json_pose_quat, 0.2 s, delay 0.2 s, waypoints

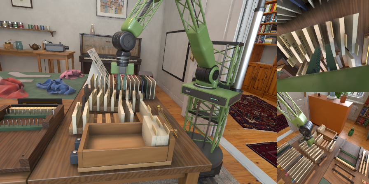R 789 -112 104, 0 0 -100, -78 62 0, 16. Base. Camera 1241 492 346, -65 -69 -31, -74 67 7
{"arm": {"position": [0.789, -0.112, 0.104], "rotation": [0.001, 0.434, -0.901, 0.001], "gripper": 0.016}, "base": [0.000, 0.000, 0.000]}

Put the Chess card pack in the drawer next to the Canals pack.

{"arm": {"position": [0.789, -0.113, 0.088]}}
